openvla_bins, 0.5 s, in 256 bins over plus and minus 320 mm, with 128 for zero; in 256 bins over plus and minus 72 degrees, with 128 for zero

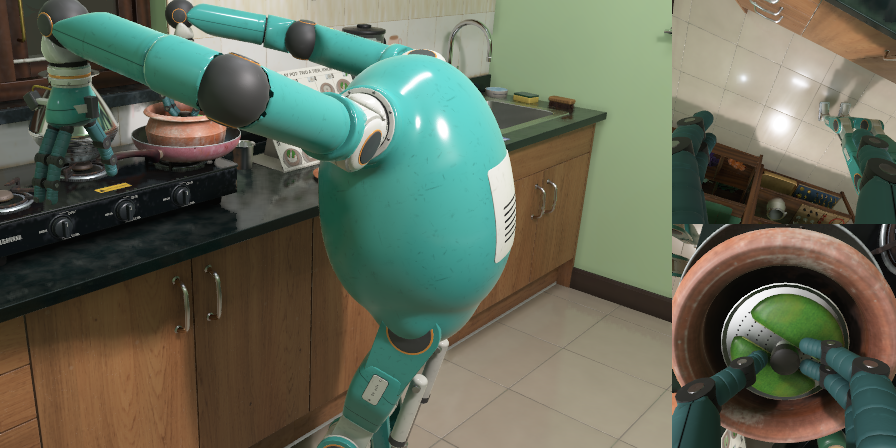R -376 -279 1876, -3 93 36, -98 -9 17, 30, tips 0 -24 145, 12 23 146, -12 23 147. L -393 -68 1159, -3 93 36, 39 -32 86, 126, tips 0 75 145, 12 -74 147, -12 -74 147. Base. Camera 661, 3 -93 -36

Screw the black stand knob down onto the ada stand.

128 127 128 130 31 91 59 128 128 128 128 128 128 128 128 128 128 128 128 128 128 128 255 128 128 128 128 128 128 128 128 128 128 128 128
